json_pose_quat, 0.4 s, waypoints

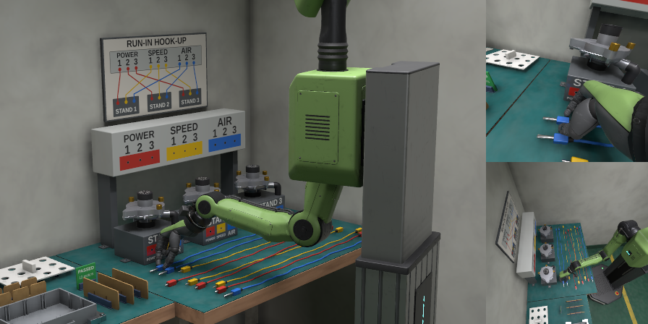R 576 -98 17, 16 37 -91, 92 -39 0, 8, tips 15 30 124, 15 64 126, 6 44 75, -10 40 66. Base. Camera -566 1564 733, 46 -86 -21, -88 -47 -1
{"arm": {"position": [0.576, -0.098, 0.017], "rotation": [0.115, -0.816, -0.539, -0.174], "gripper": 0.008, "thumb": [0.015, 0.030, 0.124], "index": [0.015, 0.064, 0.126], "middle": [0.006, 0.044, 0.075], "ring": [-0.010, 0.040, 0.066]}, "base": [0.000, 0.000, 0.000]}

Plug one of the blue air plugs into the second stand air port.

{"arm": {"position": [0.576, -0.098, 0.018], "rotation": [0.112, -0.812, -0.548, -0.166], "thumb": [0.015, 0.030, 0.125], "index": [0.015, 0.063, 0.125]}}
